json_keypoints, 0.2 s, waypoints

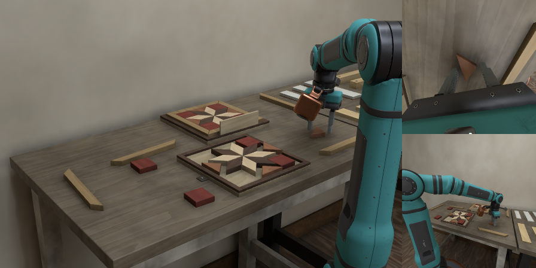R 475 -277 29, 0 0 -100, -85 -53 0, 52. Base. Camera -562 841 615, 78 -50 -38, -54 -84 0
{"arm": {"points": [475.6, -277.0, 149.0, 506.2, -258.0, 29.0, 444.7, -296.3, 29.1]}, "base": [0.0, 0.0, 0.000]}

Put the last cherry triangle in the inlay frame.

{"arm": {"points": [475.2, -276.6, 142.3, 505.9, -257.6, 22.3, 444.4, -295.9, 22.3]}, "base": [0.1, -0.2, 0.000]}
